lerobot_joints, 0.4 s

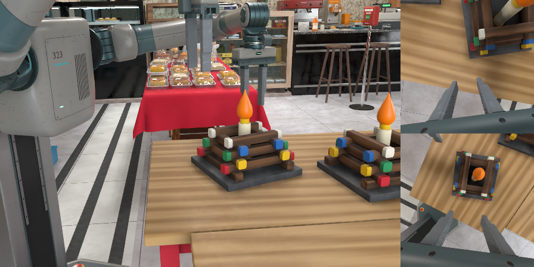R joints 129 16 -102 103 -53 83 40, 485 2 1088, 0 0 -100, 65 -76 0, 66. L joints 98 48 -87 106 98 -97 10, 582 265 939, 0 0 -100, -76 -65 0, 46. Torso joints 594. Base. Camera 746 -917 1213, -26 92 -30, 96 27 -2
{"right_j1.pos": 129.2, "right_j2.pos": 16.0, "right_j3.pos": -101.7, "right_j4.pos": 102.9, "right_j5.pos": -53.1, "right_j6.pos": 82.9, "right_j7.pos": 39.8, "right_grip.pos": 52, "left_j1.pos": 98.1, "left_j2.pos": 47.6, "left_j3.pos": -87.1, "left_j4.pos": 106.2, "left_j5.pos": 97.7, "left_j6.pos": -97.1, "left_j7.pos": 10.0, "left_grip.pos": 36, "t1.pos": 593.7, "forward.pos": 0.0, "left.pos": 0.0, "turn_left.pos": 0.0}

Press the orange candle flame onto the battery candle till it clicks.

{"done": true}
